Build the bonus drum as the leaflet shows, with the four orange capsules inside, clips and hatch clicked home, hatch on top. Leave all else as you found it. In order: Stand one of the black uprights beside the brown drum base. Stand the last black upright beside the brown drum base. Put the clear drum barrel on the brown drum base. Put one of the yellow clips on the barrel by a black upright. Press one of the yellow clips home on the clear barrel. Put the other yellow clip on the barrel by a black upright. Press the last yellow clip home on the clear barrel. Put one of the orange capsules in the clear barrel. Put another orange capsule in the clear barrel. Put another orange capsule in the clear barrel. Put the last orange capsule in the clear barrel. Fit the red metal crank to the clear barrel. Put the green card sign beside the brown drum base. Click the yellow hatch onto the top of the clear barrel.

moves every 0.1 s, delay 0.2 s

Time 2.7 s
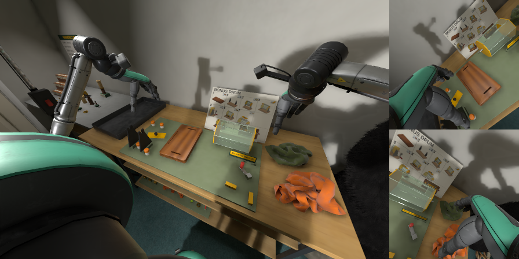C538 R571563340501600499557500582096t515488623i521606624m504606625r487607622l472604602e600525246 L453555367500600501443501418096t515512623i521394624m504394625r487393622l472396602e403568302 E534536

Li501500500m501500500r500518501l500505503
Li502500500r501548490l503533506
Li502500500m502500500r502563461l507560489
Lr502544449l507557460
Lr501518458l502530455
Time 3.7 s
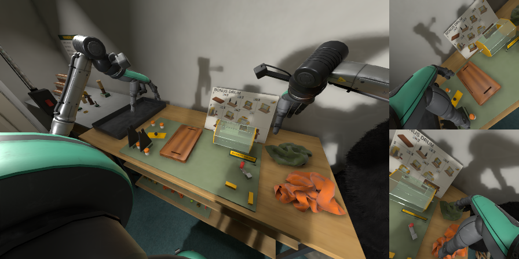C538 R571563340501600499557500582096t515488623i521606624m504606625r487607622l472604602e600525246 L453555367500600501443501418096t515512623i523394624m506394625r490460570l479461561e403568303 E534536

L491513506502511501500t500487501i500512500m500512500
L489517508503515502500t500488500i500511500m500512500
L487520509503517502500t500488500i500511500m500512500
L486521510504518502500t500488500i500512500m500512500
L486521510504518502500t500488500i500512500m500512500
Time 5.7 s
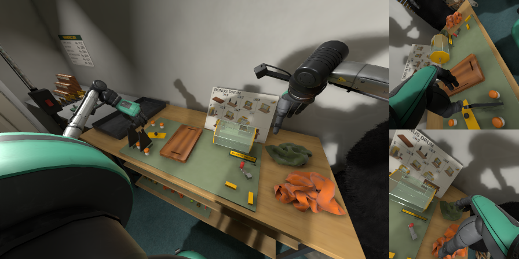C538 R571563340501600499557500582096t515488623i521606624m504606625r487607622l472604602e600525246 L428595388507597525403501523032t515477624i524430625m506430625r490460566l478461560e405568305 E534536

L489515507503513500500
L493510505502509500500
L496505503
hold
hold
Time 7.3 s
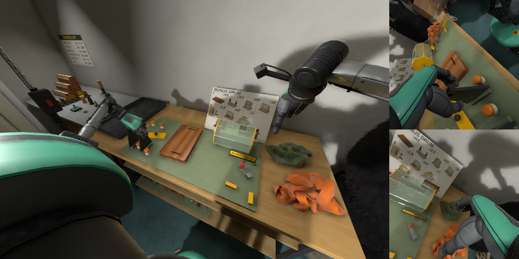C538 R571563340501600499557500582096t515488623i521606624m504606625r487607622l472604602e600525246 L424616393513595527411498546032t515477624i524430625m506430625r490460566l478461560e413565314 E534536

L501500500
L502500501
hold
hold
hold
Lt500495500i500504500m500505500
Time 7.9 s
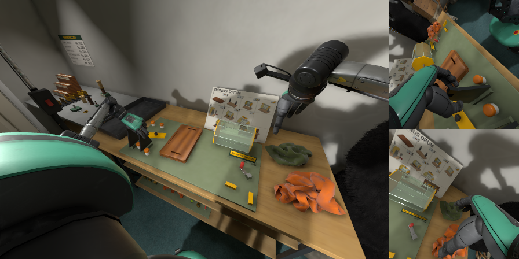C538 R571563340501600499557500582096t515488623i521606624m504606625r487607622l472604602e600525246 L425616394512595527411498546032t515477624i524430625m506430625r490460566l478461560e414565314 E534536

hold
Lt500495500i500504500m500505500
Lt500496500i500504500m500505500
Lt500496500i500504500m500505500
Lt500496500i500504500m500505500
Lt500496500i500505500m500505500
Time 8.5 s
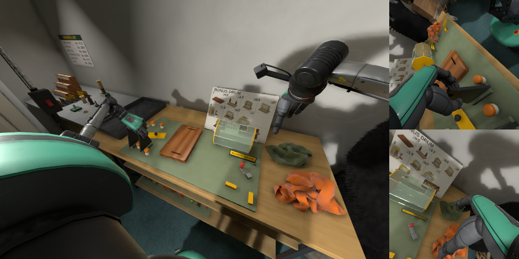C538 R571563340501600499557500582096t515488623i521606624m504606625r487607622l472604602e600525246 L425616394512595527411498546021t515471624i524435625m506436625r490460566l478461560e414565314 E534536

Lt500496500i500504500m500505500
Lt500496500i500505500m500505500
Lt500496500i500505500m500505500
Lt500499500i500505500m500501500
Lt499500500i500505500
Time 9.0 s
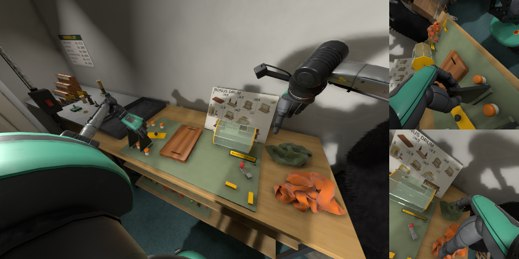C538 R571563340501600499557500582096t515488623i521606624m504606625r487607622l472604602e600525246 L425616394512595527411498546008t515465624i524441625m506444626r490460566l478461560e414565314 E534536

Lt500498499i500503500m500502499
Lt501481494i498507497m500509496r500500499l501500499
Lt504465484i496514493m499517491r500500497l501500497
Lt506456475i495520489m498521487
Lt506458475r500500497
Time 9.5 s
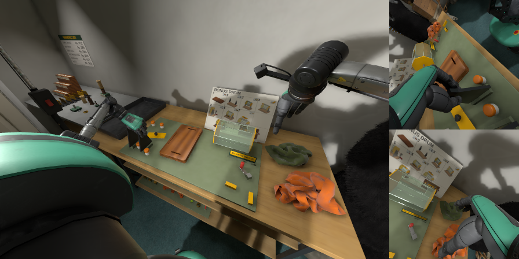C538 R571563340501600499557500582096t515488623i521606624m504606625r487607622l472604602e600525246 L425616394512595527411498546004t515465625i524446626m506446626r490460566l478461559e413565314 E534536

Li496521489m499522487r500500497l501500498
Lt506459476l501499498
Lr500500497l500500498
Lr500500497l500500498
L500494500
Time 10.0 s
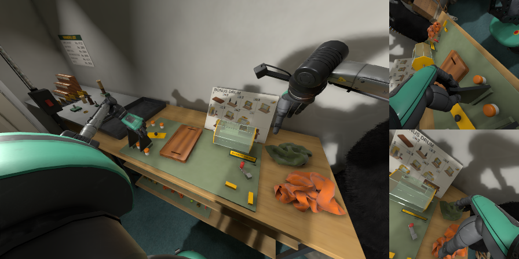C538 R571563340501600499557500582096t515488623i521606624m504606625r487607622l472604602e600525246 L425616394513595527411499546002t515462624i524446625m506446625r490460561l479460555e414565314 E534536

L500485500r500499497l500499498
L504476502501498500500
L510471505501494500500
L518476509501488500500r500499499l500499498
L524487512501484500500e497506493
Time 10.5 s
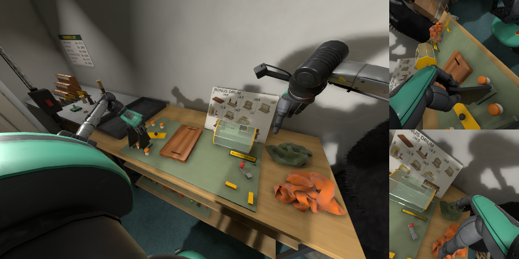C538 R571563340501600499557500582096t515488623i521606624m504606625r487607622l472604602e600525246 L426610394512595528410498544002t515463624i524446625m506446626r490459557l478459552e412565314 E534536

L528498514501482501500
L530501515501481501500r500499499
L530502515501481500500
L529501515502481500500
L530500515502481501500
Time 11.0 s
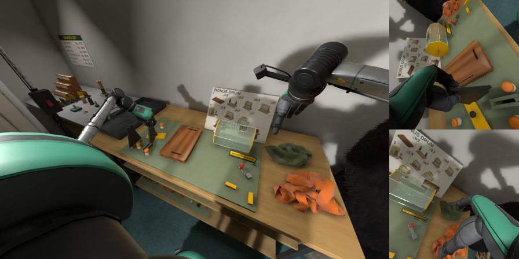C538 R571564340501600499557500582096t515488623i521606624m504606625r487607622l472604602e600525246 L439606401502595532401497515001t515463624i524446625m506446626r490458556l478458551e412568311 E534536

L530500515502481501500
L530501515502481500500
L529501515502481500500
L530501515502481501500
L530501516502481501500
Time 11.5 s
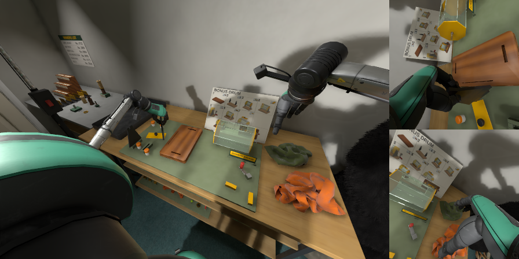C538 R571563340501600499557500582096t515488623i521606624m504606625r487607622l472604602e600525246 L455606408490594533402496481001t515463624i524446625m506446626r490458556l478458551e416573311 E534536

L530502515502481501500
L529501515502481501500
L529501515502481501500
L530501515502481501500
L530502515501481501500
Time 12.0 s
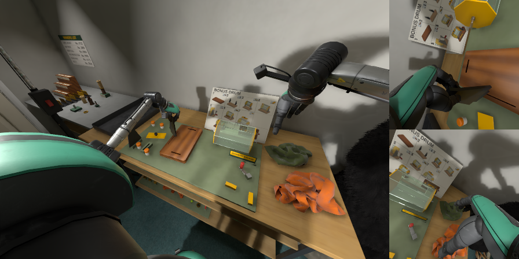C538 R571563340501600499557500582096t515488623i521606624m504606625r487607622l472604602e600525246 L470606416478593530414496448001t515463624i524446625m506446626r490458556l478458551e425576315 E534536

L530501515501481501500
L530502515502481501500
L530502515502481502500
L529502514502481502500
L528501514501482501500
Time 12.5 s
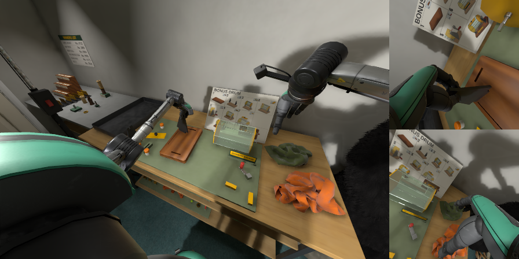C538 R571563340501600499557500582096t515488623i521606624m504606625r487607622l472604602e600525246 L485607424469592523437498422001t515463624i524446625m506446626r490458556l478458551e442576321 E534536

L523501511501485501500
L517500508501489501500
L510501504501493501500
hold
L500500500m498522485r499499500
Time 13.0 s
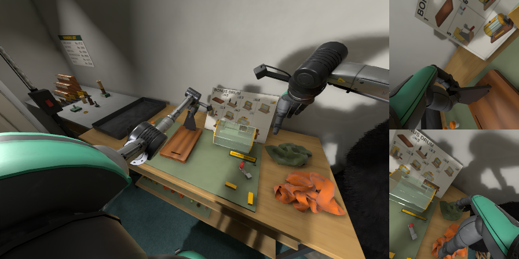C538 R571564340501600499557500582096t515488623i521606624m504606625r487607622l472604602e599525246 L496607429463592516459499409001t515463624i524446625m506446626r490458556l478458551e462568326 E534536

hold
hold
L501500499501501500500
L502500498502501500500
L503500498502502501500
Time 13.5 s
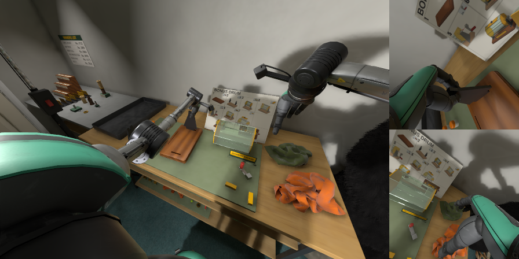C538 R571563340501600499557500582096t515488623i521606624m504606625r487607622l472604602e600525246 L497607430462591515461499408001t516463624i524446625m507446625r490457556l478458551e464567327 E534536

L502500498502502501500
hold
hold
L501499500
hold
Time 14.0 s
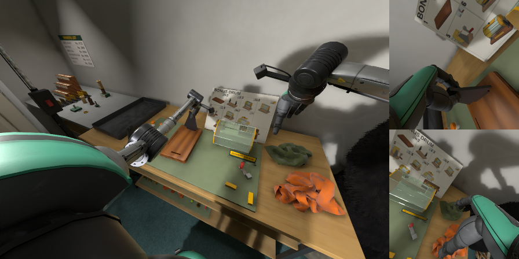C538 R571563340501600499557500582096t515488623i521606624m504606625r487607622l472604602e600525246 L498607429462590519459502409001t516463624i524446625m507446625r490457556l478458551e463569325 E534536

hold
L500501500500500499500
L500503500
L500504499
L501504499500500499500
L500505499499499498500
L499506500499499497500
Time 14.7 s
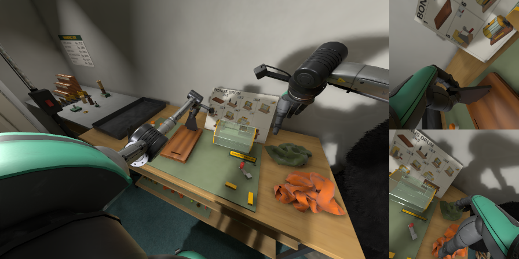C538 R571563340501600499557500582096t515488623i521606624m504606625r487607622l472604602e600525246 L499608430463591519459502409001t515463624i524446625m507447625r490457556l478458551e463569325 E534536

L500500501500500501500
Lt507459476m497522486
hold
hold
L500500499
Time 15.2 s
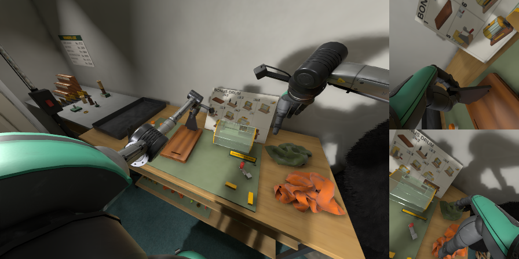C538 R571563340501600499557500582096t515488623i521606624m504606625r487607622l472604602e600525246 L499608430463591519459502409001t516463624i524446625m507447625r490457556l478458551e463569326 E534536

hold
L500499500
L500495499
L499491499
hold
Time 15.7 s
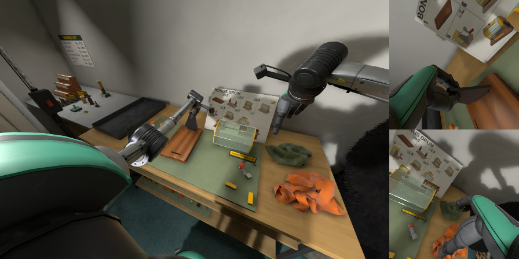C538 R571563340501600499557500582096t515488623i521606624m504606625r487607622l472604602e600525246 L499608430463591519459502409001t516463624i524446625m507447625r490457556l478458551e463569326 E534536

L499496499
hold
hold
L500501501500501499500
L499503501499502499500
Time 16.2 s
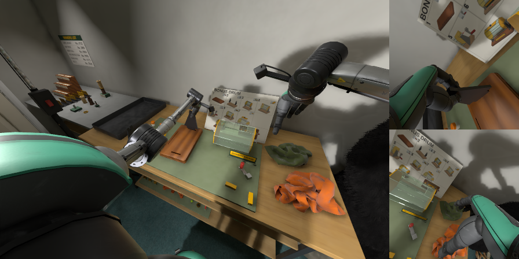C538 R571563340501600499557500582096t515488623i521606624m504606625r487607622l472604602e600525246 L498606429463591519459502409001t516463624i524446625m507447625r490457556l478458551e462569325 E534536

L499503501
hold
hold
hold
hold
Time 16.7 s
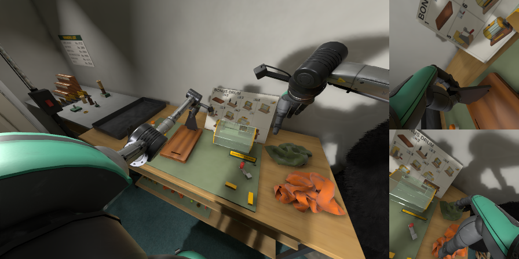C538 R571563340501600499557500582096t515488623i521606624m504606625r487607622l472604602e600525246 L498607430464592519457502410001t516463624i524446625m507447625r490457556l478458551e462569326 E534536

hold
L500501500
L501504500
L501505500
L501504500
L501505499500500499500
L500506499499500497500
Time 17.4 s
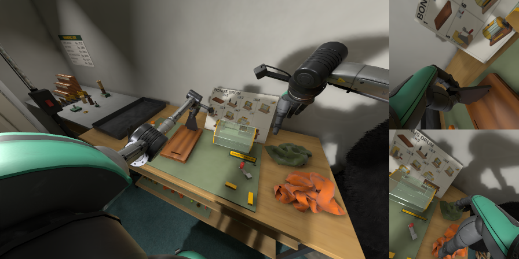C538 R571563340501600499557500582096t515488623i521606624m504606625r487607622l472604602e600525246 L499608430464591519457502410001t516463624i524446625m507447625r490457556l478458551e463569326 E534536

L500500501500500500500
L500500501
hold
hold
hold
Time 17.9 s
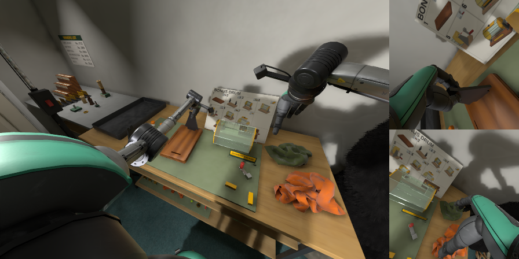C538 R571564340501600499557500582096t515488623i521606624m504606625r487607622l472604602e600525246 L499608430465592519457502410001t516463624i524446625m507447625r490457556l478458551e463569326 E534536

hold
L500498500
L500495500
L500493500
L500492500
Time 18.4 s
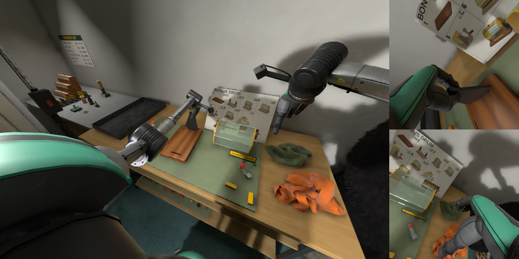C538 R571563340501600499557500582096t515488623i521606624m504606625r487607622l472604602e600525246 L499608430465592519457502410001t516463624i524446625m507447625r490457556l478458551e463569326 E534536

hold
hold
hold
L500501502
L501503504
L501502503
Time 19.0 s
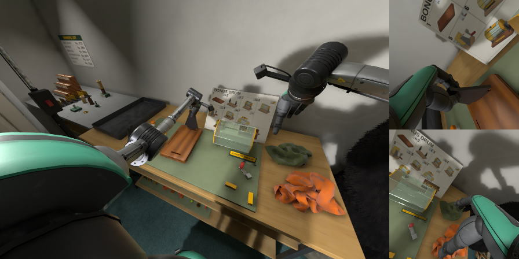C538 R571563340501600499557500582096t515488623i521606624m504606625r487607622l472604602e600525246 L499606430465592519457502410001t516463624i524446625m507447625r490457556l478458551e462569326 E534536

hold
L500499500
hold
hold
L501501500
L501504500
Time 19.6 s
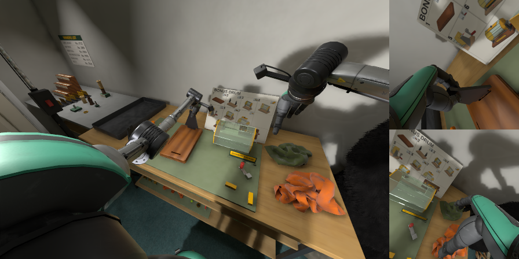C538 R571563340501600499557500582096t515488623i521606624m504606625r487607622l472604602e600525246 L499607431465592519457502410001t516463624i524446625m507447625r490457556l478458551e464567326 E534536

L501505500
L500505500
L500503500499500499500
L499502500499500498500
L498502501499500497500
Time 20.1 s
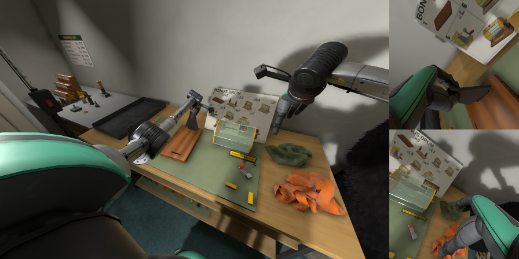C538 R571563340501600499557500582096t515488623i521606624m504606625r487607622l472604602e600525246 L499609432465592519457502410001t516463624i524446625m507447625r490457556l478458551e465567326 E534536

L496503501498500496500
L495503501498500496500
L496503501499500497500
L497505501500500498500
L498505501500500498500
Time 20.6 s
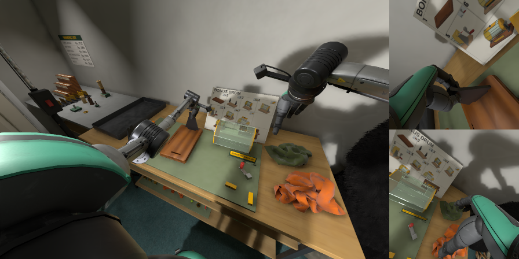C538 R571563340501600499557500582096t515488623i521606624m504606625r487607622l472604602e600525246 L498611432470594516457502410001t516463624i524446625m507447625r490457556l478458551e464567327 E534536

L498505500499500498500
L498505500
L499503500500500499500
hold
hold
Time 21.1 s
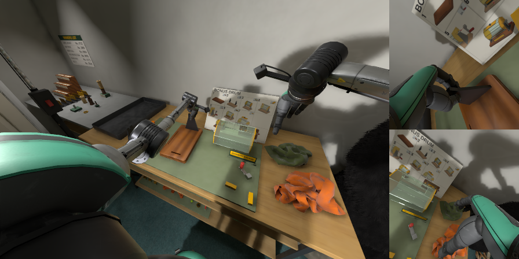C538 R571563340501600499557500582096t515488623i521606624m504606625r487607622l472604602e600525246 L497613433473595515457503410001t516463624i524446625m507447625r490457556l478458551e464567327 E534536

Lt506461478i495520490m498521486
L500503500t503480492i498510496m499511494
Lt500501500i501500500m501500500
Li500499500m500499500
Lt500501500i499498500m499498500
Lt500501500i499498500m499498500
Lt500502500i500497500m500497500
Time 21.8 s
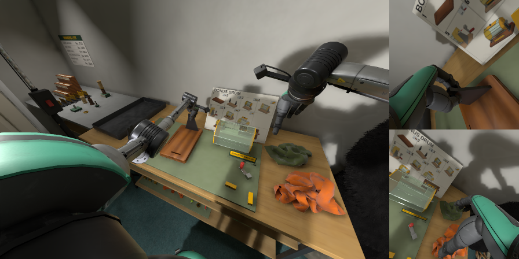C538 R571563340501600499557500582096t515488623i521606624m504606625r487607622l472604602e600525246 L497613433473595516457503410005t516466625i525445625m507446626r490457556l478458551e464566327 E534536

Lt500507500i500491500m500490500r500500503l500501501
Lt500510500i500488500m500487500r500500504l501502505
Li500490500r501504505l500501504
Lt499504500r500502505l501501506
Lr500500503
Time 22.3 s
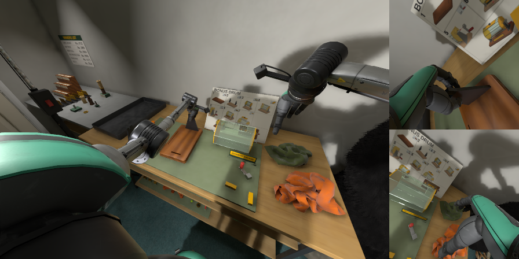C538 R571563340501600499557500582096t515488623i521606624m504606625r487607622l472604602e600525246 L497614433473595515457502410021t516472625i524436625m506436625r490457558l478460552e464567327 E534536

Lr500499503l501501504
Lr500500502l500500502
Lr500501503
L499494500r500501501l500500501
L500486500r500500501
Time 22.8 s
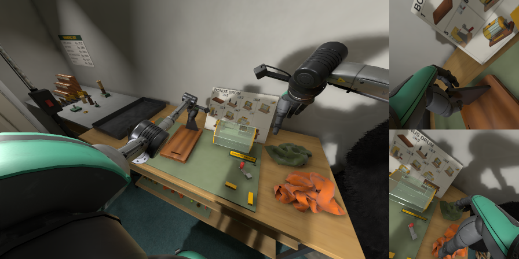C538 R571563340501600499557500582096t515488623i521606624m504606625r487607622l472604602e600525246 L497614433473595515457502410030t515476625i524431625m506431626r490459564l479461559e464567327 E534536

L500476500
L501468500
L500468501
L500474501
L500484500
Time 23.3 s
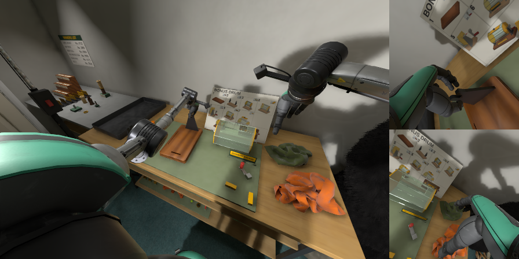C538 R571563340501600499557500582096t515488623i521606624m504606625r487607622l472604602e600525246 L497605432473595515457503410030t515476625i524431625m506431626r490459566l478461560e463566327 E534536

hold
L500499500
hold
hold
B502501504
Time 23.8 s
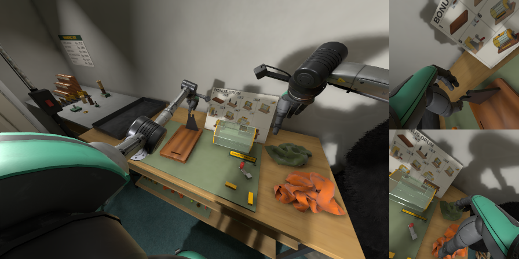C538 R571563340501600499557500582096t515488623i521606624m504606625r487607622l472604602e600525246 L497598433473595515457503410030t515476625i524431625m506431626r490459566l478461560e462564328 E534536

B507503515
B513506531
B520509546
B525512558
B529515567
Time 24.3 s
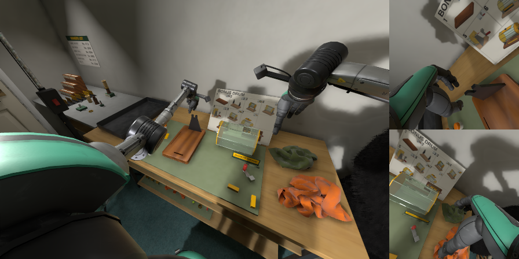C538 R571563340501600500557500582096t515488623i521606624m504606625r487607622l472604602e600525247 L497597433473595516457503410030t515476625i524431625m506431626r490459566l478461560e462564330 E534536

B531516573
B532516576
B531515574
B529514568
B525513559
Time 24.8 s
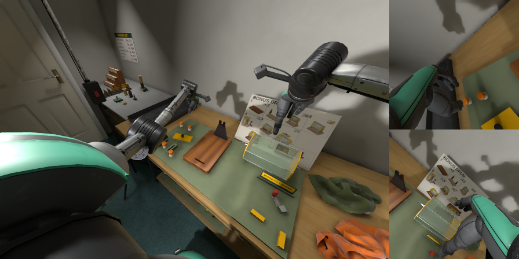C538 R571564340501600499557500582096t515488623i521606624m504606625r487607622l472604602e599525246 L497598433473595515457502410030t515476625i524431625m506431626r490459566l478461560e462564328 E534536

B520510548
L500498498500500500500 B514507534
B508503518
hold
hold
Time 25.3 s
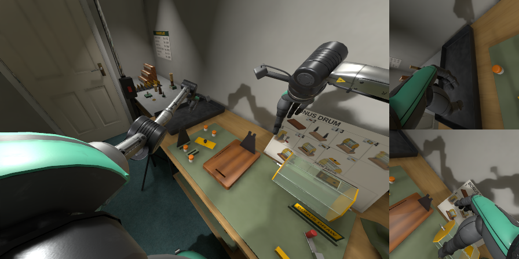C538 R571564339501600499557501582096t515488623i521606624m504606625r487607622l472604602e600525247 L497599432473595515457502410030t515476625i524431625m506431626r490459566l478461560e462564327 E534537

hold
hold
hold
hold
hold
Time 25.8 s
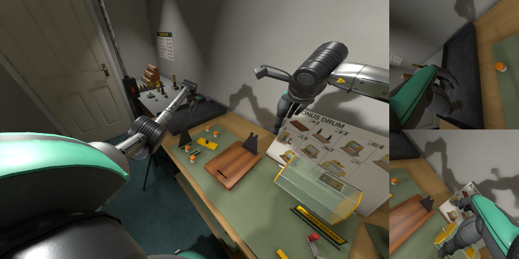C538 R571563340501600499557500582096t515488623i521606624m504606625r487607622l472604602e600525246 L497598433473595515457502410030t515476625i524431625m506431626r490459566l478461560e462564329 E534536

hold
hold
hold
L498500496500497499500t500501500i500499500m500499500
L496501492500493498500
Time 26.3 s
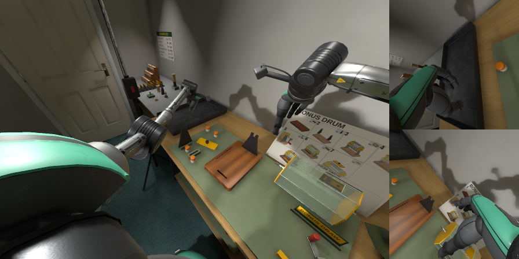C538 R571563340501600499557500582096t515488623i521606624m504606625r487607622l472604602e600525246 L497598433473595515457502410030t515476625i524431625m506431626r490459566l478461560e462564328 E534536

L494501486500488497500
L493500481500484496500
L492501478500482495500
L492502478500481495500
L492502478500481495500
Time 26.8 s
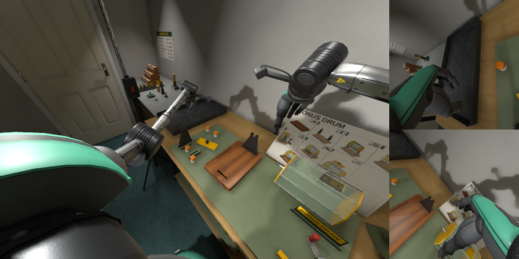C538 R571563340501600499557500582096t515488623i521606624m504606625r487607622l472604602e600525246 L495599427476596511472504404032t515477625i524430625m506430626r490459566l478461560e459570326 E534536

L492501478500481495500
L491501477499482495500
L491502477499482495500
L492502477499481495500
L492502477499481495500
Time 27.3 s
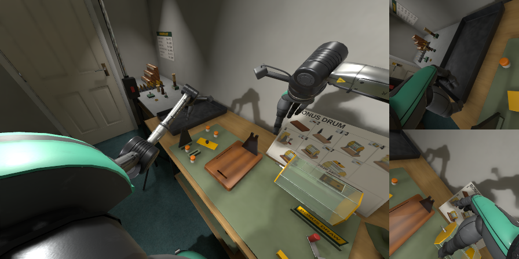C538 R571563340501600499557500582096t515488623i521606624m504606625r487607622l472604602e600525246 L491600415484599504506505400032t515477625i524430625m506430626r490459566l478461560e454579320 E534536

L492501477500481495500
L492502477500482495500
L492504478500482495500
L493505480500483495500
L495505484500487497500
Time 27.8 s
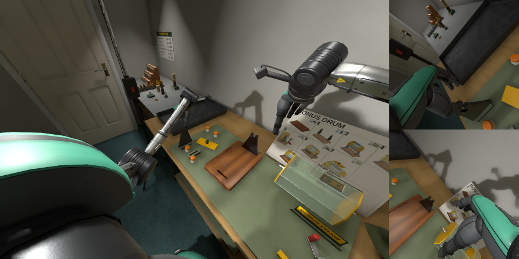C538 R571563340501600499557500582096t515488623i521606624m504606625r487607622l472604602e600525246 L486601403494600500539503408032t515477625i524430625m506430626r490459566l478461560e452586314 E534536

L496505488500491498500
hold
hold
hold
L504506501501499499500
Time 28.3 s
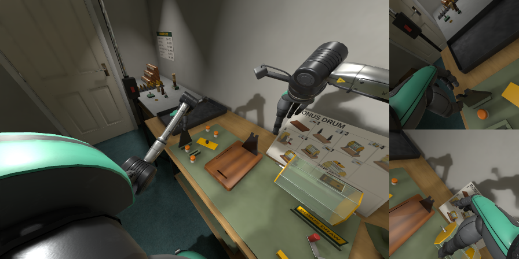C538 R571563340501600499557500582096t515488623i521606624m504606625r487607622l472604602e600525246 L484604396500600500557500418032t515477625i524430625m506430626r490459566l478461560e452590310 E534536

L506513501502499498500
L506520501501499498500
L504523501501499499500
L502521500501499499500
L501516499
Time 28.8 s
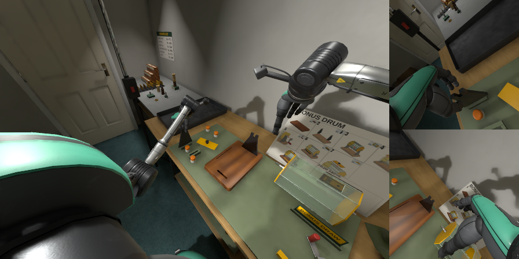C538 R571563340501600499557500582096t515488623i521606624m504606625r487607622l472604602e600525246 L486608397502600502558500419032t515477625i524430625m506430626r490459566l478461560e453591309 E534536

L500509499
hold
hold
hold
hold
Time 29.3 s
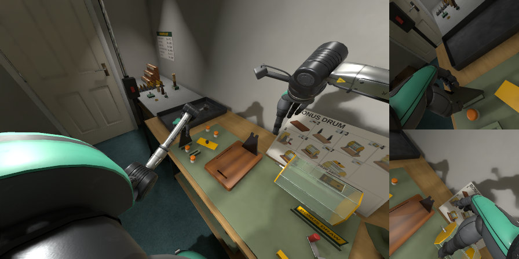C538 R571563340501600499557500582096t515488623i521606624m504606625r487607622l472604602e600525246 L487615397503600502559500419032t515477625i524430625m506430626r490459566l478461560e453593306 E534536

Lt500496500i500503500m500503500
Lt500494500i500505500m500506500
Lt500494500i500505500
Lt500494500i500505500m500506500
Lt500495500i500505500m500506500
Lt500495500i500505500m500506500
Lt500495500i500505500m500506500
